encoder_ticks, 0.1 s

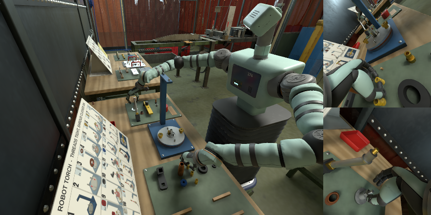R joints 66 59 -59 69 74 -59 56, 667 -360 71, -1 0 -100, 99 -15 -1, 34, tips 12 16 104, 20 62 105, 5 62 105. L joints 74 66 -89 96 107 -29 -17, 518 202 13, 0 0 -100, -51 86 0, 6, tips 14 -25 90, 15 -52 92, 6 -36 62. Torso joints 212. Base. Camera 781 569 624, -28 -79 -55, -95 32 1
2796,2725,1372,2835,2888,1376,2689,34,12,16,104,20,62,105,5,62,105,2886,2803,1033,3138,3269,1715,1849,6,14,-25,90,15,-52,92,6,-36,62,212,0,0,2048

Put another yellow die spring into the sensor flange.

2796,2725,1372,2835,2888,1376,2689,34,12,15,105,21,62,105,5,63,105,2886,2803,1033,3138,3269,1715,1849,3,14,-27,90,15,-47,92,6,-36,62,212,0,0,2048
